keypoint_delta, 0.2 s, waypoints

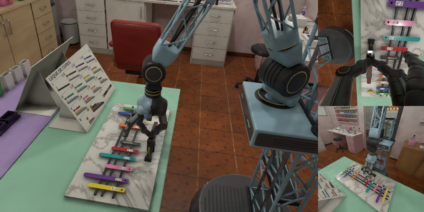R 0 654 784, -1 100 0, -99 -1 15, 0, tips 0 -11 175, 30 95 176, 0 8 178, -30 94 177. Camera 778, 3 56 83, 100 -5 0

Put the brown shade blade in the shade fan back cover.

R497503486503500518503500518t500518491i500500500m500472484r500500500
